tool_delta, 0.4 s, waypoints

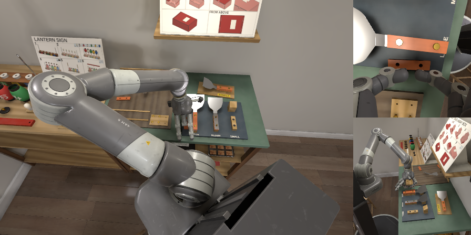R 46 718 480, 17 98 -2, 0 -2 -100, 10, tips 0 -19 158, 30 125 157, 0 15 160, -30 125 157. Base. Head -40 56. Camera 771, 0 83 56, 100 0 0

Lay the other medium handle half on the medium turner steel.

R505537520507534500510t500495500i500500500m500506500r500500500 B500500500
